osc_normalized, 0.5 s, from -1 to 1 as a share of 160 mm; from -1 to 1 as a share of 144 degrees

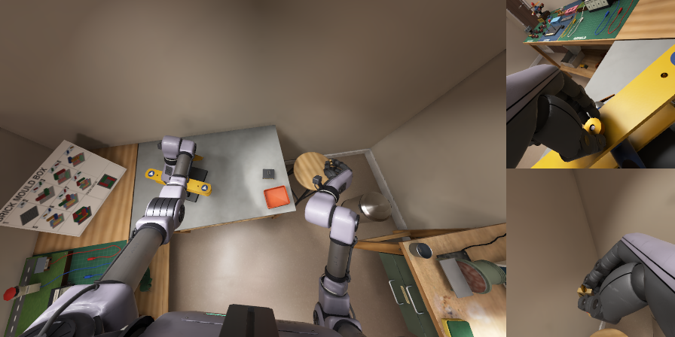R 484 -262 411, 83 8 -56, 22 -95 20, 1, tips 15 37 124, 21 52 125, 5 53 125, -11 45 120, -28 49 110. L 442 421 162, 0 0 -100, 95 -31 0, 21, tips 15 -28 125, 22 -64 126, 5 -65 126, -11 -40 66, -27 -38 59. Base. Camera 216 5 984, 36 3 -93, 8 -100 0

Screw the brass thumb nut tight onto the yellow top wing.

[0.000, 0.000, 0.000, 0.000, 0.000, 0.000, 1.00, 0.000, 0.000, 0.000, 0.000, 0.000, 0.000, 0.000, 0.000, 0.000, 0.000, 0.000, 0.000, 0.000, 0.000, 0.000, 0.007, -0.004, -0.002, 0.001, -0.001, -0.343, 0.97, 0.025, -0.193, -0.099, -0.008, 0.098, -0.039, 0.000, 0.102, -0.049, 0.001, -0.001, -0.029, 0.002, 0.000, -0.026, 0.000, 0.000, 0.000]
